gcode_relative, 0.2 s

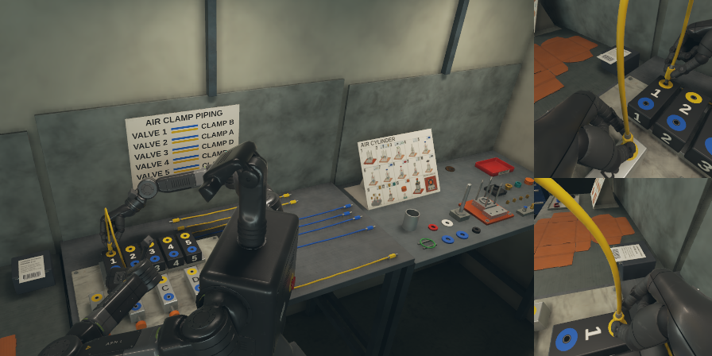R 540 -241 109, -10 57 -81, 99 17 -1, 2, tips 14 35 124, 16 58 126, 7 45 62, -10 43 56, -22 42 50. L 413 -121 89, 9 -57 -81, -99 -16 0, 1, tips 16 -36 124, 16 -59 126, 7 -45 62, -10 -43 56, -22 -42 51. Base. Camera -203 801 1110, 18 -84 -52, -97 -24 5

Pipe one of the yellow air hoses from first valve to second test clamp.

T1 G91 G1 X-0.2 Y0.8 Z-3.8 A-0.6 B-0.1 C0.0 S0.4
T2 G91 G1 X-0.1 Y-0.1 Z-4.2 A0.8 B-0.6 C0.0 S0.0
